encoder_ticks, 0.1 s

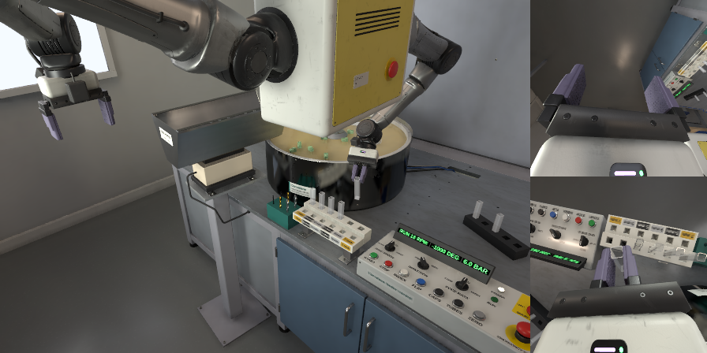R joints -22 74 -47 116 98 -35 73, 100 -300 270, -22 67 -71, 95 32 0, 16. L joints 10 117 -19 132 105 -67 32, 313 437 634, 0 0 -100, 0 -100 0, 94. Torso joints 606. Base. Camera -438 622 858, 65 -59 -48, -69 -72 -6
1797,2889,1516,3371,3163,1645,2877,16,2164,3378,1827,3554,3247,1287,2414,94,606,0,0,2048

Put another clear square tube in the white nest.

1684,2777,1612,3270,3427,1654,2653,10,2165,3379,1829,3553,3250,1285,2413,94,605,0,0,2048
